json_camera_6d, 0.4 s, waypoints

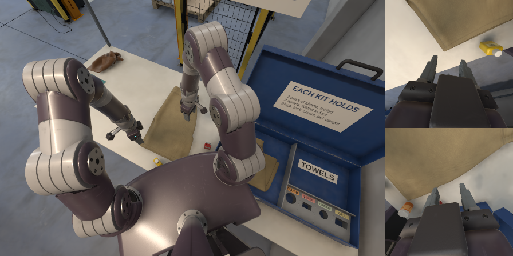R -13 -74 838, 0 43 90, 51 -78 37, 52. L -273 44 778, -1 43 90, 46 80 -38, 55. Base. Head -20 64. Camera 1661, 0 -44 -90
{"right": {"position": [-0.013, -0.074, 0.838], "rotation": [-0.860, -0.459, 0.221, 0.510, -0.778, 0.367], "gripper": 0.052}, "left": {"position": [-0.273, 0.044, 0.778], "rotation": [0.889, -0.411, 0.201, 0.457, 0.805, -0.379], "gripper": 0.055}, "base": [0.000, 0.000, 0.000], "head": [-0.348, 1.115]}

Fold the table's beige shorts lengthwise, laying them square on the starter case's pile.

{"right": {"position": [-0.012, -0.061, 0.830], "rotation": [-0.906, -0.376, 0.192, 0.422, -0.814, 0.399], "gripper": 0.056}, "left": {"position": [-0.290, 0.042, 0.775], "rotation": [0.904, -0.385, 0.185, 0.427, 0.816, -0.389], "gripper": 0.055}, "base": [0.000, 0.000, 0.000], "head": [-0.345, 1.115]}
